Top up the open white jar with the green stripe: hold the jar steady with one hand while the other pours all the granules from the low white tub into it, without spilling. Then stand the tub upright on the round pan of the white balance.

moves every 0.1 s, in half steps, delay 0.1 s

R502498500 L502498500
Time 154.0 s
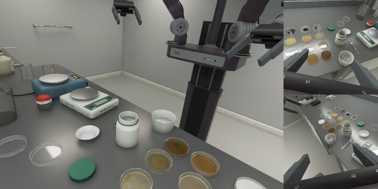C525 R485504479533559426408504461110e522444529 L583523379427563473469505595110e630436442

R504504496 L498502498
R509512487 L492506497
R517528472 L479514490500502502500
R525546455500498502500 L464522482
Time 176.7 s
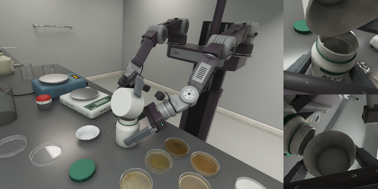C525 R490563361497512401563423489098e521515470 L489596367418554483480500598082e580518413

R481484514498508484500
R472484523497512476500
R467486530497514470500
R464490534498516466500
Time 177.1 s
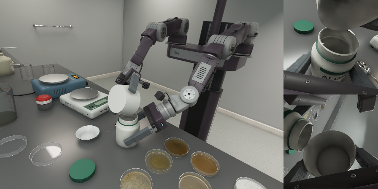C525 R486560363493512401553416486098e520511470 L489596367418554483480500598082e580518413

R464490536498518466500
R466492538496518466500
R466492540496516466500
R466494540496516466500 L502498504500500500528
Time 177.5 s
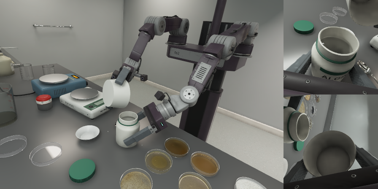C525 R479559370483513402528406483098e517504472 L489596367418554483480500598082e580518413

R466496540498516466500
R468496540498516468500
R468496540496518468500
R468498540496518466500
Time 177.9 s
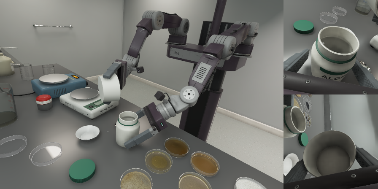C525 R471558379476516404501401483098e514498474 L489596367418554483480500598110e580518413

R468498540496516466500
R470498541498516466500 L504494504
R468498542498518468500 L509492505
R470500541498518468500 L519486506
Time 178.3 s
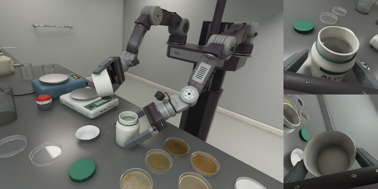C525 R464558387468521408475404487098e512492477 L489596367418554483480500598110e580518413

R470502541496516466500 L533474508
R470500541496516466500 L547462511
R471502543498518466500 L556454514
R472500541498518468500 L558450516
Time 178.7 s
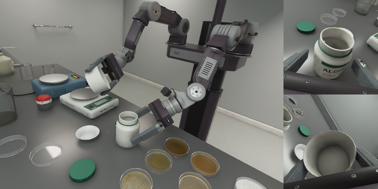C525 R457559396463528411450414494098e510488481 L496592368418554483480500598110e581506411

R472504541498516468500 L556446516
R472504541496516466500 L554444514
R471506543496518466500 L547446511
R471504543498518468500 L542450512
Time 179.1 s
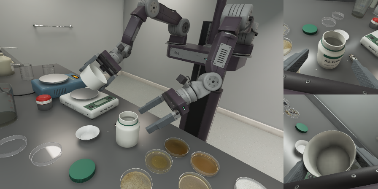C525 R451560404460536416430429503098e507484486 L508581370418554483479500598110e585490409

R472506541498516468500 L529462509
R474508541498516466500 L519474506
R472508541498518466500
R473508543498518466500
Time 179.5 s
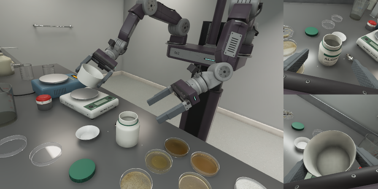C525 R445562413460544420415448513098e505481490 L514573372418554483480500598110e589480409

R474512541496518466500
R476514541496518466500 L502498502
R476518541498516466500
R478522539498516468500
